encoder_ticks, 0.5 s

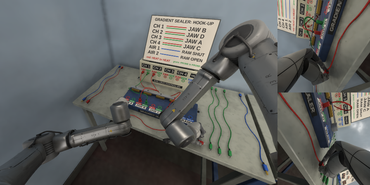R joints 101 34 -131 126 -115 90 -55, 406 -300 29, -24 -60 -77, 93 -38 0, 1, tips 16 37 134, 17 61 135, 7 47 76, -10 43 68. L joints 39 31 -63 116 -4 -98 30, 607 137 30, 29 57 -77, -89 45 0, 1, tips 16 -37 134, 19 -61 136, 7 -47 78, -11 -44 70. Torso joints 738. Base. Head 0 41. Camera 140 0 584, 75 0 -66, 0 -100 0
3201,2440,553,3479,738,3068,1422,1,16,37,134,17,61,135,7,47,76,-10,43,68,2488,2401,1334,3363,1999,934,2395,1,16,-37,134,19,-61,136,7,-47,78,-11,-44,70,738,0,0,2048,2047,2518

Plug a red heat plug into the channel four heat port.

3301,2478,641,3527,856,3086,1451,0,18,60,124,22,38,125,7,48,71,-10,45,62,2541,2422,1369,3475,2026,901,2348,0,18,-55,127,21,-42,127,7,-48,72,-11,-44,64,738,0,0,2048,2047,2518
